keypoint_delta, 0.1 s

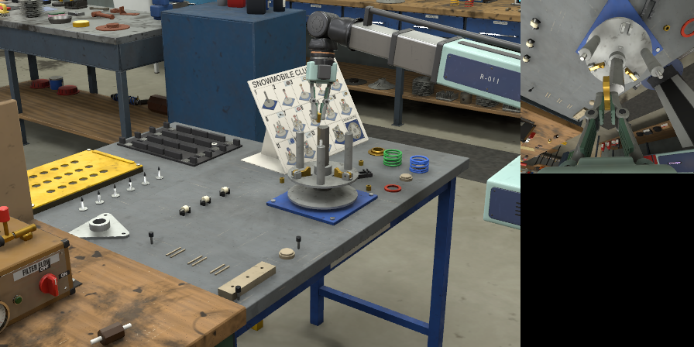R 141 545 1819, -8 97 -25, 99 10 9, 8. Base. Camera 795, -1 36 93, 100 2 0

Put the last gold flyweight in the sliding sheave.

R525521538496500504481499496 B500500500
